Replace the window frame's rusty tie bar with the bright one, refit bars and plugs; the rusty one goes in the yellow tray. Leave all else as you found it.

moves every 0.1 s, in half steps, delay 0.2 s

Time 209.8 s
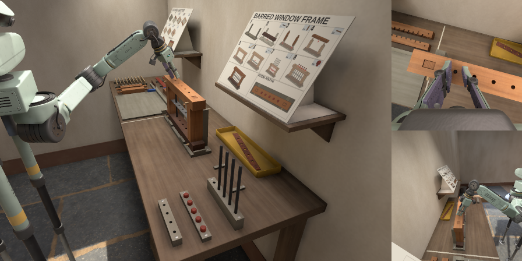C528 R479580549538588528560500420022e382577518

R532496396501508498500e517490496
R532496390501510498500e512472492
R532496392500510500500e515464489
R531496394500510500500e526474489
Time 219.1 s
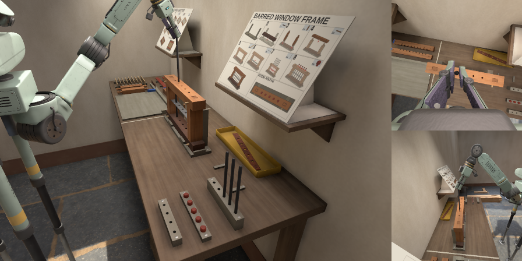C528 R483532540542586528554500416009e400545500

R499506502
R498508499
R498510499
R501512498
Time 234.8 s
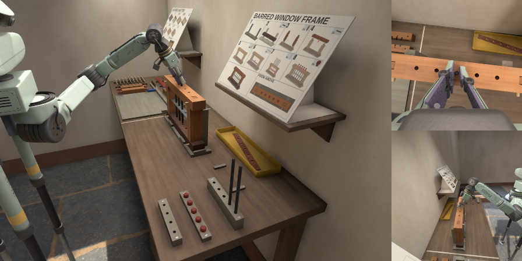C528 R488583529541588523548500412016e385576518

hold
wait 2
R503486493
R506476481500502500500
R512476451
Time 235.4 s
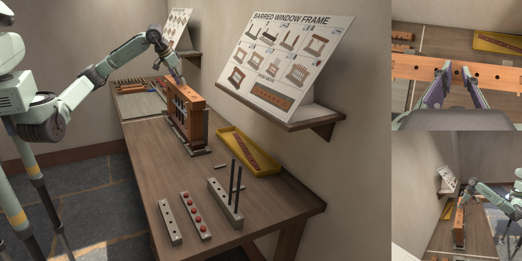C528 R487583529541588523548500413022e385576517

R518488425501504498500
R525494402e525484491
R526496394501504498500e533480488
R527494388500506500500e543480485
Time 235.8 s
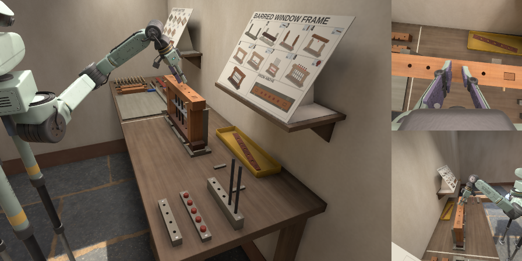C528 R490579517542588522547500412022e390573516

R528494386500506500500e546480482
R529494389501506498500e550478479
R528496390501506498500e553480476
R529496389501506498500e555478473
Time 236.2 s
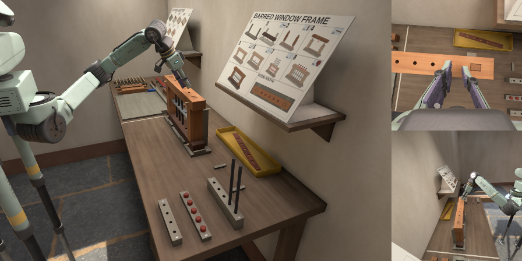C528 R496578494544587521544500410022e399569512

R529498389e557476467
R531500389498504499500e561478462
R533504388498504499500e565480458
R534508393e564482455
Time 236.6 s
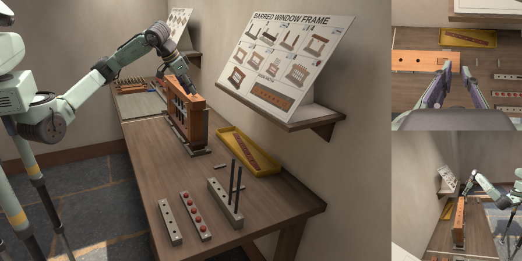C528 R502577471545587521541501409022e411564506

R537510390501502498500e567482448
R538512392e567484443
R539516391500502500500e566488439
R537516394e564490434
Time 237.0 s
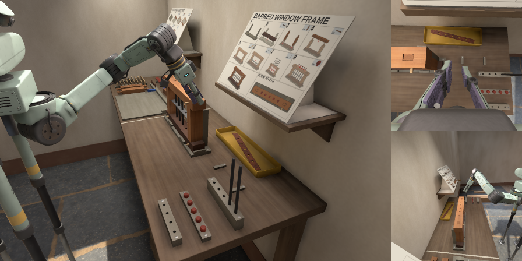C528 R510579448546587520539500408022e425560495

R539518391e564494429
R540518393e561496426
R541518391e558494418
R541518391
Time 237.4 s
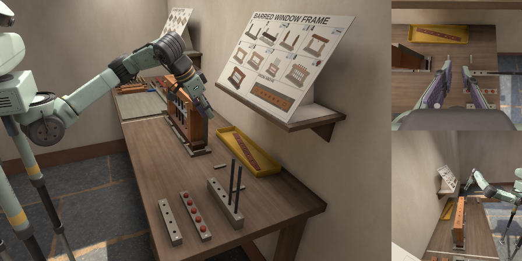C528 R517583426546587520539501408022e439558480

R540518393
R539524399
R541528407e535512419
R534530428e528510433
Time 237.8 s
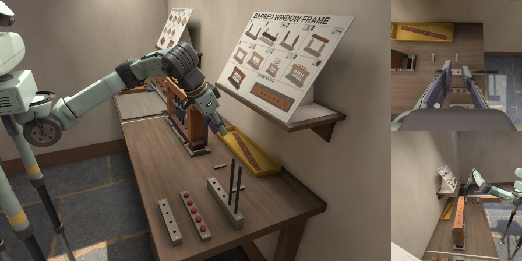C528 R526587404545587520539501408022e450559461

R527526451
R515516478
hold
hold
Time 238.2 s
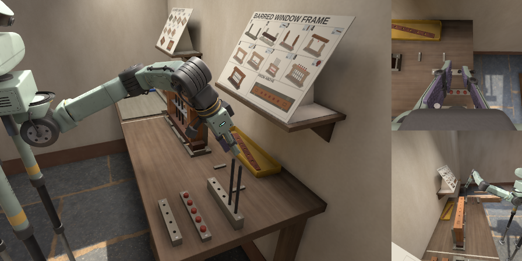C528 R532592390546587520539501408022e454561450

hold
R502512501
R502524501
R501528503
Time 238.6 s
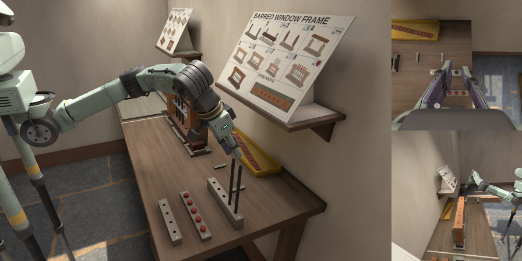C528 R532592390546587520539500408022e454561450

R499524502
R499516502
hold
hold
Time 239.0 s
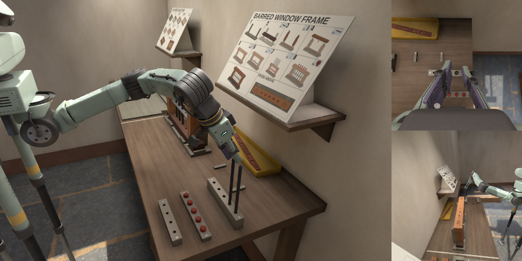C528 R533598390546587520539500408022e455564451

R500498500500500500478
hold
hold
hold
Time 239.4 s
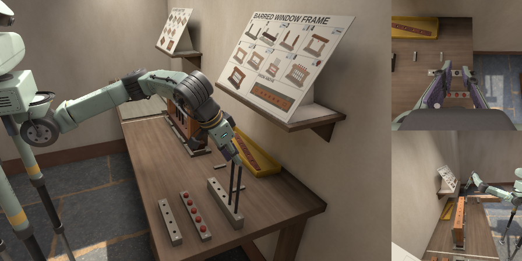C528 R533598390546587520539500408019e455564451

hold
hold
hold
hold
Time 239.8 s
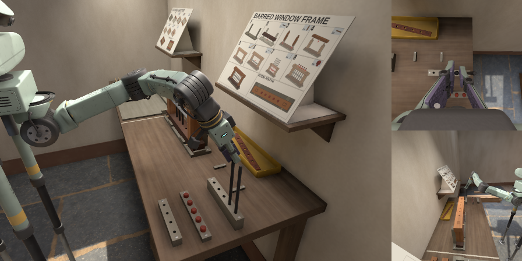C528 R533598390546587520539500408009e455564451

hold
hold
R500498500
R499494497
R499486497
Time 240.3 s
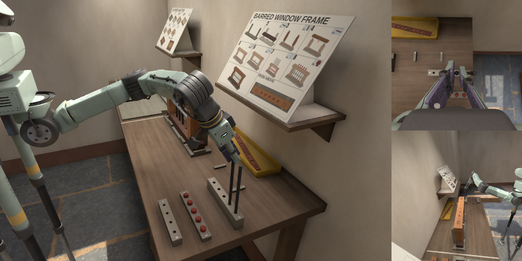C528 R533598390546587520539500408009e455564451

R499478497
R500464500e492480492
R499452502e490474492
R496440505e488470493
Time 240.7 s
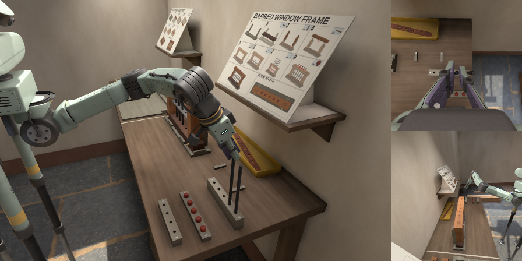C528 R533594390546587520539500408009e454562450

R494436515
R486434540500502500500
R478438564
R472438584501502498500e464472567
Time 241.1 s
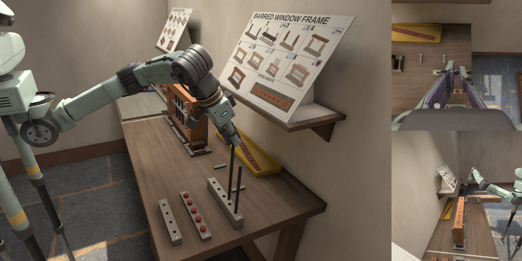C528 R531581393546587519538500408009e452556451

R469438587500502500500e459472567
R468434588500504500500e456472564
R469434587e457478556
R469434591500502500500e454478553
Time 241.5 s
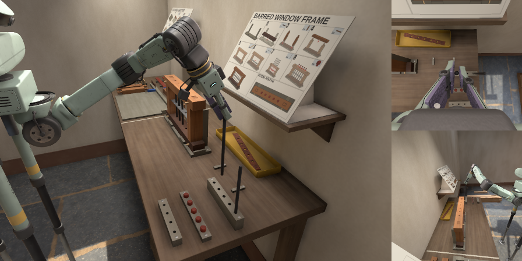C528 R525568411547586518536500407009e444551464

R470436589502502501500e457480547
R470436589502502501500e456480543
R470436587500502500500e458480539
R469436587500504500500e457482536
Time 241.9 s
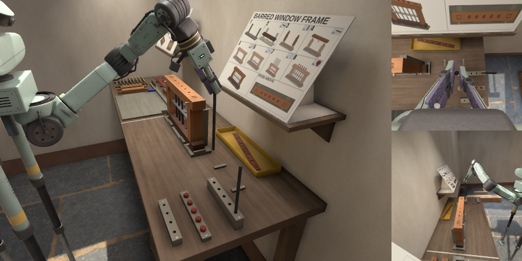C528 R519555429547586517534500406009e435547475

R470436589e457482530
R468436588500502500500e461484525
R470436589500502500500e461482521
R468442593e461484521
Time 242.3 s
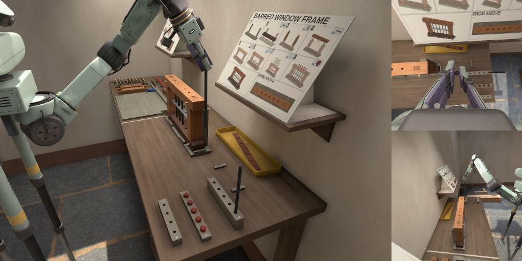C528 R512542447548587516532500405009e426543482

R470450598
R471462603501496498500
R472476605502494501500
R472488610502494501500
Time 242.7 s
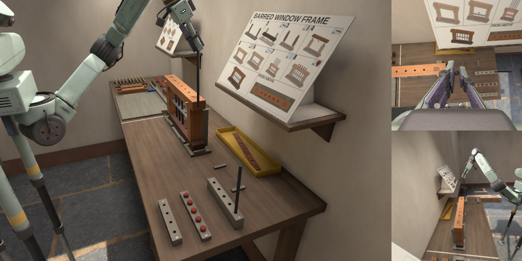C528 R506531467548587516532499405009e418541486

R474494610500492500500e463504532
R474498610500490500500e462504530
R472500610500492500500e466506525
R473502608500492500500e471510523
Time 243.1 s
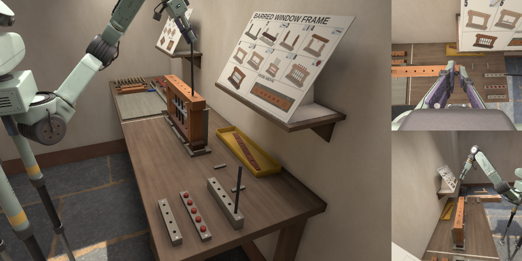C528 R500529490547587518537500407009e411542493

R474504600e475508520
R479506578502496501500
R483508556
R491504527
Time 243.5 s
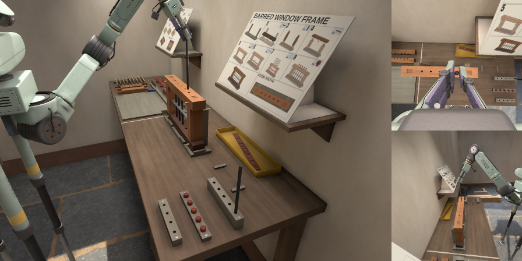C528 R495530511546587520540500409009e406544497

R496502509
hold
hold
R499500502
R498502506
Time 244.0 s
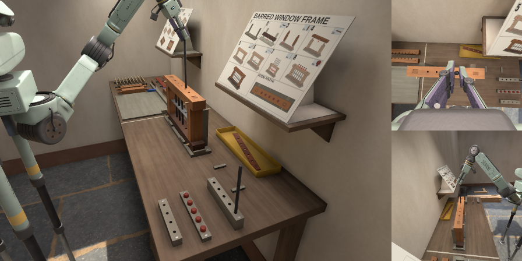C528 R494531514545587521541500409009e405545498

R496502509
R496502509
R495502511
R495502511
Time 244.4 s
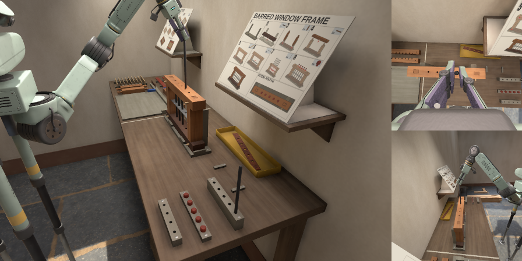C528 R493532516545587521541500409009e404545498

R494504508
R496504505
R499506502
R500508500
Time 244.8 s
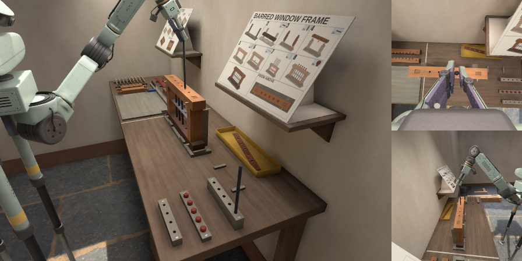C528 R492533518545587521541500409009e403546500

R501510498
R501510498
R500510500
hold
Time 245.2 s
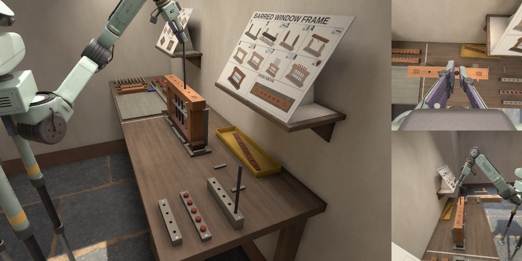C528 R492535518545587521541500409009e403548501

hold
hold
hold
R500520500
R500544500e481530525
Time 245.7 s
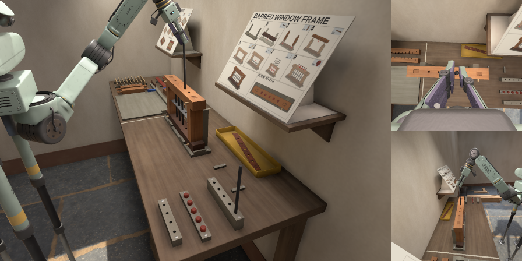C528 R492535518545587521541500409009e403548501

R500566500e475542533
R500570500e478546532
R500574500497500501500e483550532
R498576499497500503500e484548528
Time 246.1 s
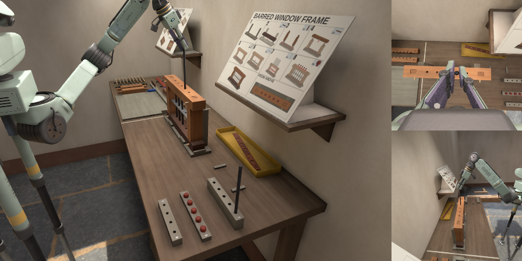C528 R492545518546586521541500409009e399556507

R499568497e486542522
R498554499
R500540500
R500536500499500502500
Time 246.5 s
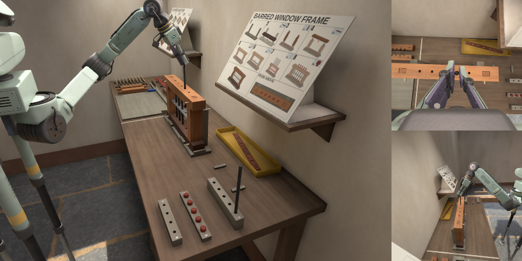C528 R492560518545587520541500409009e395565512

R500542500
R500554500499500502500
R500564500498500504500e486534512
R500566500
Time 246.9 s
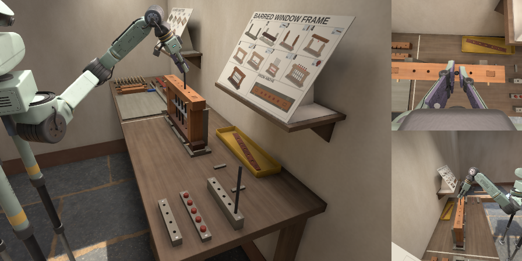C528 R492569517544587520541500409009e394571515

R498556499
R498544499497500501513
R500526500
hold
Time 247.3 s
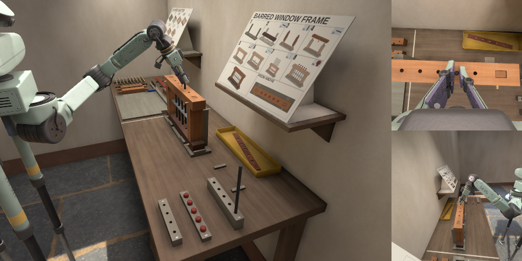C528 R492581518543588520541500409009e391579517

hold
hold
hold
hold
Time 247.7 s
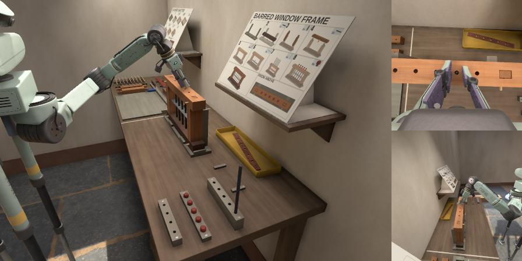C528 R492583518543588519541500409022e392579517

hold
R501486492
R504474480
R509476452503502499500e514478493
R515486426e508466490
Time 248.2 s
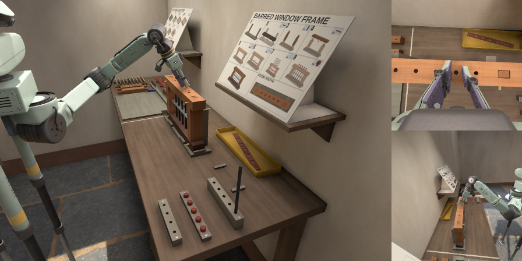C528 R493581516543588519541499409022e393578516

R519492406501502498500e512456486
R522494394e525460482
R524494389501502498500e538474481
R525494387e549476477
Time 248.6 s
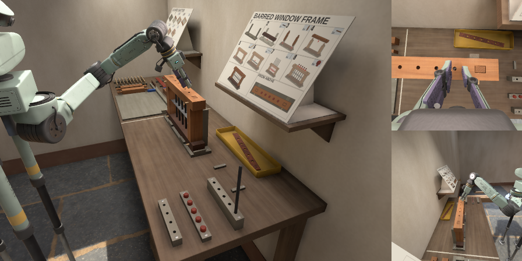C528 R496579498544588520540500408022e396570514

R524494389499502497500e552478474
R526494390e556476469
R528498390e558474464
R531502389501502498500e563476459
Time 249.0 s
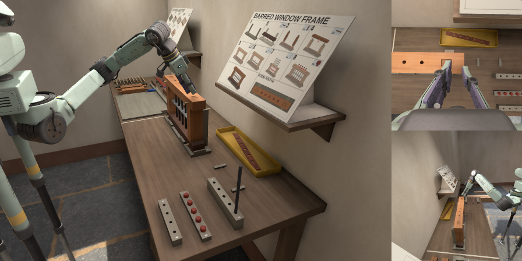C528 R502577475545587519539500408022e407565508

R533506388e565478453
R534508391e568486450
R535510395e575498444
R537514394e575498438
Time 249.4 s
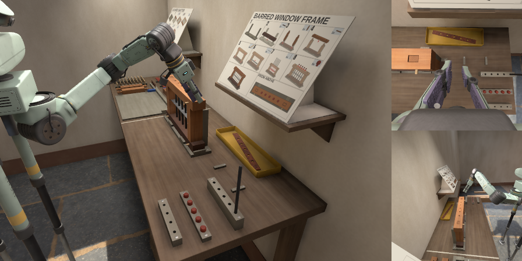C528 R508578452546587520539500408022e420560498

R539516395e569494433
R540514393e564490429
R540514393e562492424
R538516397e556494422
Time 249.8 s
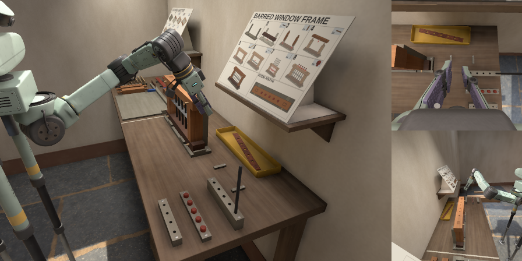C528 R516581430546587520539500408022e435559484

R538516397e551498417
R540516393e550500410
R540516393e547502407
R539516395e542506405
